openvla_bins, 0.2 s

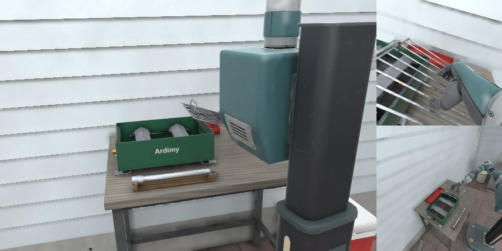R 145 -25 1196, -40 88 26, -21 -37 91, 69, tips 14 6 124, 21 90 125, 4 90 125, -13 91 122, -27 86 109. Base. Camera 1284, -3 -95 -32

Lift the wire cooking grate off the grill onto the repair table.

149 138 136 127 125 135 144 128 128 128 128 128 128 128 128 128 128 128 128 128 128 128 128 128 128
